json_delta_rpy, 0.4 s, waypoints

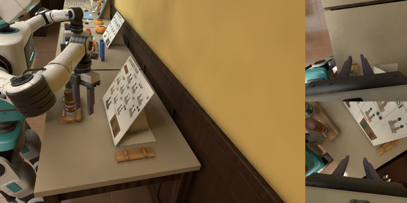R 341 -220 183, 0 -1 -100, 69 -72 0, 56. L 340 299 183, 0 0 -100, 100 2 0, 34. Base. Camera 320 -1003 693, 31 80 -51, 95 -30 11

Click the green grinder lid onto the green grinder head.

{"done": true}
